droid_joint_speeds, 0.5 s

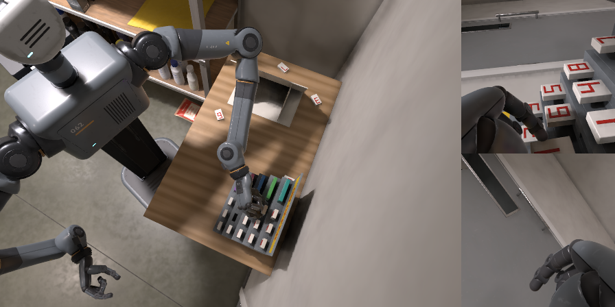R joints 41 83 -122 105 -62 -86 -122, 421 -368 116, 87 44 -21, 47 -87 14, 23, tips 16 19 123, 26 74 125, 6 44 75, -13 40 67. L joints 45 70 -80 111 -37 -36 57, 611 157 194, 82 27 -51, -42 88 -21, 14, tips 18 -25 123, 25 -67 124, 6 -45 64, -14 -43 57. Torso joints 780. Base. Camera 614 0 1145, -21 22 -95, 72 69 0

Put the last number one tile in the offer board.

[0.00, 0.00, 0.00, 0.00, 0.00, 0.00, 0.00, 0.75, 0.000, 0.000, 0.000, 0.000, 0.000, 0.000, 0.000, 0.000, 0.000, 0.000, 0.000, 0.000, 0.02, -0.03, -0.07, 0.00, -0.05, -0.08, -0.02, 1.00, 0.000, 0.000, 0.000, 0.000, 0.000, 0.000, 0.000, 0.000, 0.000, 0.000, 0.000, 0.000, -0.001, 0.000, 0.000, 0.000]
